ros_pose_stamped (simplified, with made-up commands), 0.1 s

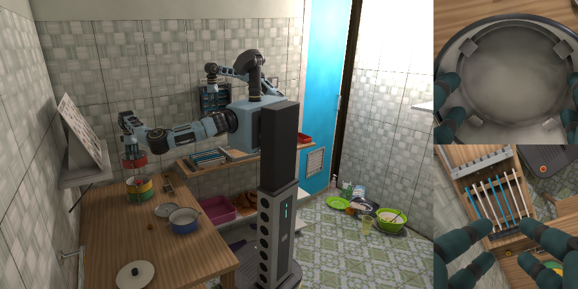R 404 -20 450, 0 0 -100, -80 60 1, 22, tips 19 -19 131, 19 19 131, -19 19 131, -19 -19 131. L 498 488 253, 4 -2 -100, -86 50 -5, 96, tips 20 64 132, 19 -49 133, -19 -48 133, -19 62 130. Base. Camera -806 987 817, 71 -60 -37, -66 -75 -5
right_pose: {position: {x: 0.4041, y: -0.0195, z: 0.4502}, orientation: {x: 0.450, y: -0.893, z: -0.002, w: 0.002}}
right_gripper: {position: 0.0223}
right_thumb: {thumb_x: 0.0185, thumb_y: -0.0191, thumb_z: 0.1307}
right_index: {index_x: 0.0186, index_y: 0.0194, index_z: 0.1313}
right_middle: {middle_x: -0.0186, middle_y: 0.0191, middle_z: 0.1308}
right_ring: {ring_x: -0.0186, ring_y: -0.0191, ring_z: 0.1310}
left_pose: {position: {x: 0.4980, y: 0.4884, z: 0.2529}, orientation: {x: -0.499, y: 0.867, z: -0.018, w: 0.015}}
left_gripper: {position: 0.0965}
left_thumb: {thumb_x: 0.0195, thumb_y: 0.0637, thumb_z: 0.1323}
left_index: {index_x: 0.0186, index_y: -0.0489, index_z: 0.1325}
left_middle: {middle_x: -0.0186, middle_y: -0.0478, middle_z: 0.1326}
left_ring: {ring_x: -0.0186, ring_y: 0.0624, ring_z: 0.1305}
base: {forward: 0.0000, left: 0.0000, turn_left: 0.000}

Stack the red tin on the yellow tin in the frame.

right_pose: {position: {x: 0.4041, y: -0.0196, z: 0.4502}, orientation: {x: 0.450, y: -0.893, z: -0.002, w: 0.002}}
right_thumb: {thumb_x: 0.0185, thumb_y: -0.0199, thumb_z: 0.1308}
right_middle: {middle_x: -0.0186, middle_y: 0.0185, middle_z: 0.1308}
right_ring: {ring_x: -0.0186, ring_y: -0.0195, ring_z: 0.1310}
left_pose: {position: {x: 0.4981, y: 0.4877, z: 0.2493}, orientation: {x: -0.497, y: 0.868, z: -0.019, w: 0.016}}
left_gripper: {position: 0.1117}
left_thumb: {thumb_x: 0.0212, thumb_y: 0.0895, thumb_z: 0.1166}
left_index: {index_x: 0.0186, index_y: -0.0705, index_z: 0.1263}
left_middle: {middle_x: -0.0186, middle_y: -0.0700, middle_z: 0.1265}
left_ring: {ring_x: -0.0186, ring_y: 0.0700, ring_z: 0.1276}
